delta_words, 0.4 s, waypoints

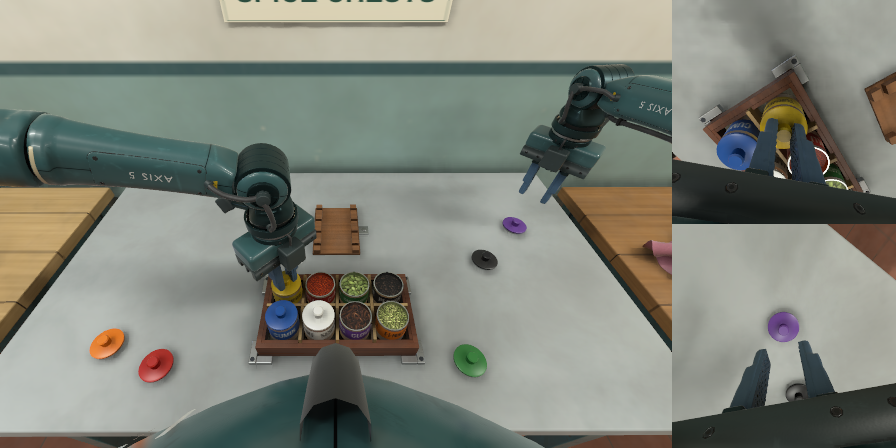R 405 397 478, 0 100 0, 71 0 -70, 32. L -85 424 288, 0 100 1, 70 -1 71, 15. Base. Head 0 46. Camera 502, 0 72 70, 100 0 0

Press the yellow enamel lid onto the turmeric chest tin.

R down 1 away 2 tipaway 0 L up 5 tipaway 0 close 15 B500500500
